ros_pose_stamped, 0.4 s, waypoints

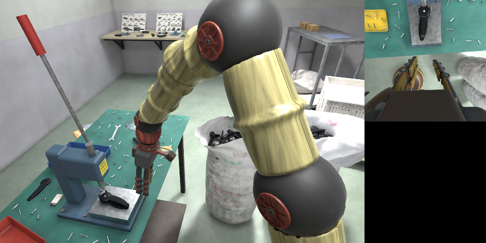R 570 -168 913, 15 7 -99, 31 -95 -2, 45. Base. Camera 124 233 1532, 48 -70 -53, -84 -55 -4
pose: {position: {x: 0.5696, y: -0.1678, z: 0.9132}, orientation: {x: -0.984, y: -0.156, z: -0.079, w: 0.021}}
gripper: {position: 0.0449}
base: {forward: 0.0000, left: 0.0000, turn_left: 0.000}

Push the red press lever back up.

finished: true
